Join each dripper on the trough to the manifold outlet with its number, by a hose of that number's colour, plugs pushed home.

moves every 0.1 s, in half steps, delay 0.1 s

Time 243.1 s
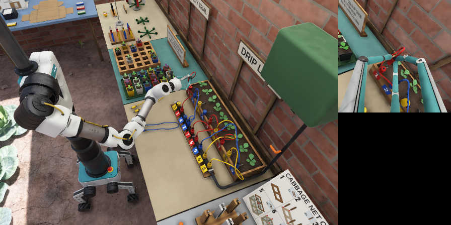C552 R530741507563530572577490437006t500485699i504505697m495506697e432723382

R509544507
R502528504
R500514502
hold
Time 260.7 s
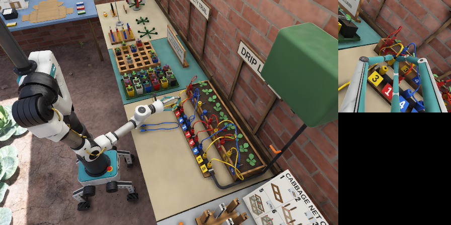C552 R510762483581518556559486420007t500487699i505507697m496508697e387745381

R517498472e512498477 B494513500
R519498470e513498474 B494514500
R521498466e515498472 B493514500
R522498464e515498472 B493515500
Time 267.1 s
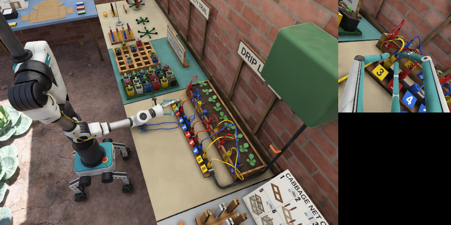C552 R510770482581516556558487420031t500475699i520512699m485512698e369744407

R496498500
R489498495
R481494488m499500500
R468490479498500502500
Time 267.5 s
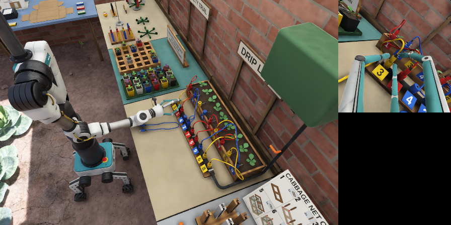C552 R509770482581516556558487420033t500477699i520512699m481512699e368745406

R461478474497502506500m499500500
R462468480495502511500e559496317
R464472480496506517500e596476301
R466482481495508525500e607460330
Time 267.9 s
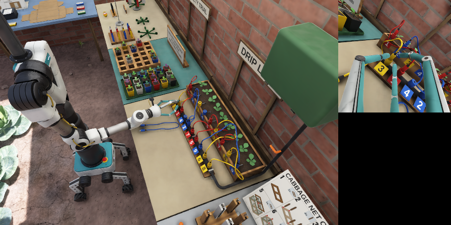C552 R504767478581519555558487419034t500477699i520512699m480512699e374745384

R468488481489510533500e601454371
R468484485486512542500
R469478489483512546500
R469476495481512550500
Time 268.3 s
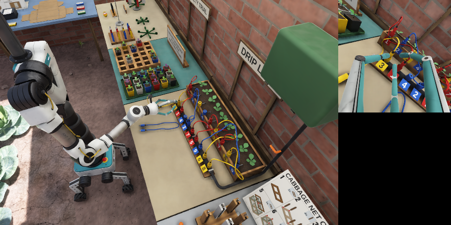C552 R500764474580534549554493416034t500477699i520512699m480512699e389739367

R468476501481512550500e582462498
R469476509481512550500
R470476517481514550500
R470476523483514550500
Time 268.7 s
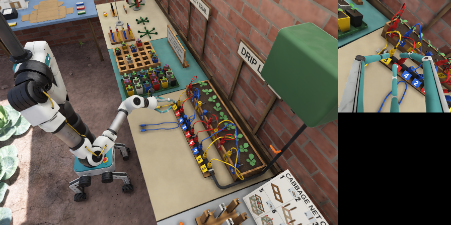C552 R496763473571558540550498413034t500477699i520512699m480512699e400734369

R471476527483514550500
R473476529483514550500e563474584
R473478529483514550500e562470590
R475478527483514550500e560466592
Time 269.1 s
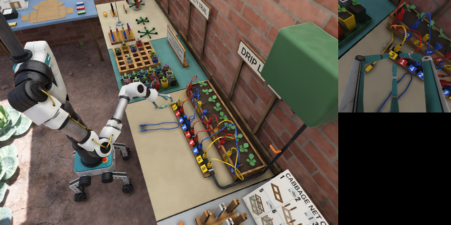C552 R490761477554580528542503409034t500477699i520512699m480512699e409730382

R477484527483514548500e552464593
R477492527483514548500e553456587
R480502524483514548500e551452583
R484510522483514548500e547452582
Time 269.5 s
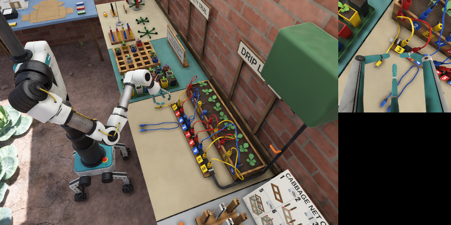C552 R486760480536592518535505407034t500477699i520512699m480512699e417724395

R486518522483516548500e539452582
R486522522483516548500
R486524522483514548500
R486526520485514548500
